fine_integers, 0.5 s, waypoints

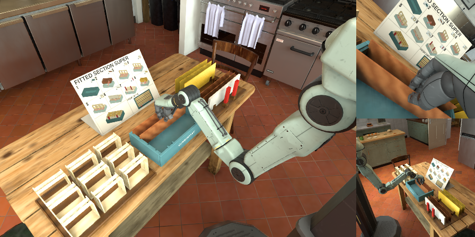R 617 231 97, 14 -3 -99, 87 48 10, 0, tips 20 46 149, 31 64 151, 8 66 150, -14 51 69. Base. Camera -170 447 871, 68 -25 -69, -32 -95 2
61705,23087,9749,15295,25882,598,33,1973,4558,14915,3073,6443,15061,782,6559,14984,-1357,5094,6943,0,0,0

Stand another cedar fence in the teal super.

61717,23091,9650,15296,25885,589,1302,1958,3850,14914,3075,7361,15054,784,7398,14980,-1357,4994,7243,0,0,-3
